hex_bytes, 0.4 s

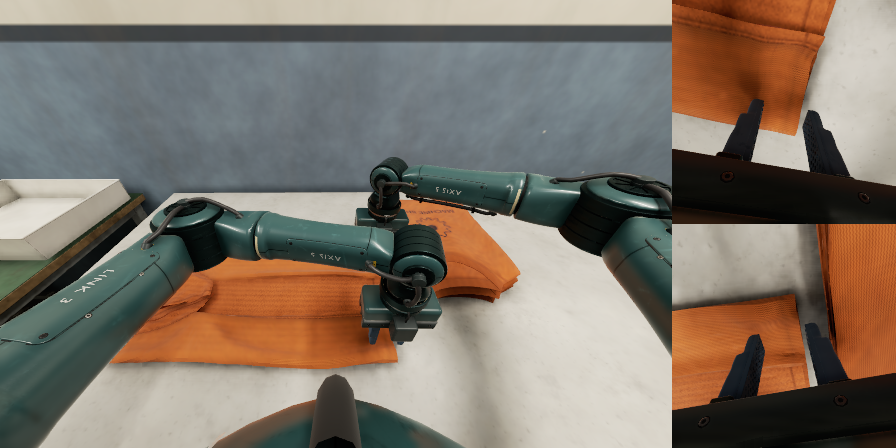R 97 403 399, -3 100 0, 100 3 1, 40. L 91 408 195, -4 100 1, 100 4 0, 39. Base. Head 0 38. Camera 1250, 0 61 79, 100 0 0

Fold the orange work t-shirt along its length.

80080F90684A7FD7FEA227FF8158B585A7FE7FFA51800800800800800
